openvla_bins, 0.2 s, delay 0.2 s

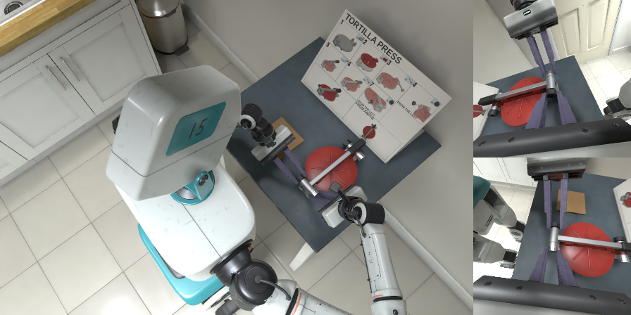R 253 124 1213, -28 -7 96, 79 -58 20, 22. L 197 60 1245, 61 70 37, -75 66 0, 25. Base. Camera 1241, -4 -37 -93

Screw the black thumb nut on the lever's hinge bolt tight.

128 128 128 128 128 128 0 128 128 128 145 147 120 0 128 128 128
